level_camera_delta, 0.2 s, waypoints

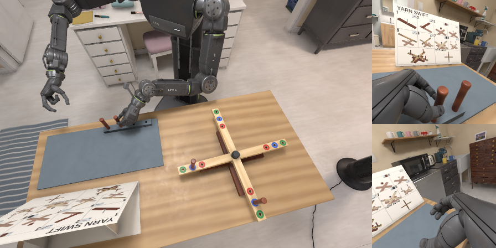R -518 596 412, 51 58 -64, -79 0 -62, 44, tips 12 11 104, 20 68 105, 5 68 105, -8 34 55, -17 33 50. L -301 685 394, -78 62 -5, -7 0 100, 5, tips 13 -26 104, 13 -50 105, 5 -37 61, -8 -34 54, -18 -33 49. Base. Camera 767, 1 88 48, 100 -1 0

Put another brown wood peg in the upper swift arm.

R500500500500500500501t500501500i500500500m500500500r500500499l500500500 L500500500500500500495t501486496i502512496m500500497r500500498l500500498 B500500500
